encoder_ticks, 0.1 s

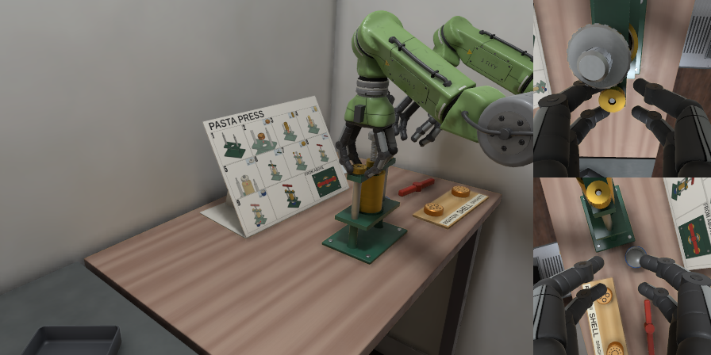R joints 9 1 71 40 81 -137 67, 576 -153 210, 11 46 -88, 97 -24 0, 39, tips 18 -27 147, 18 27 146, -18 27 146, -18 -27 146. L joints -14 10 63 43 113 155 129, 561 80 200, 0 1 -100, -100 -2 0, 28, tips 18 20 147, 18 -24 148, -18 -22 147, -18 20 146. Torso joints 750. Base. Camera 149 817 522, 63 -67 -39, -73 -68 0
2148,2061,2858,2504,2973,488,2812,39,18,-27,147,18,27,146,-18,27,146,-18,-27,146,1886,2160,2764,2536,3339,3808,3519,28,18,20,147,18,-24,148,-18,-22,147,-18,20,146,750,0,0,2048

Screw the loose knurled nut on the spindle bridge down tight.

2149,2061,2858,2504,2974,488,2812,39,18,-27,147,18,28,146,-18,27,146,-18,-28,146,1866,2230,2691,2530,3360,3792,3552,22,18,20,147,18,-19,147,-18,-20,147,-18,20,146,750,0,0,2048
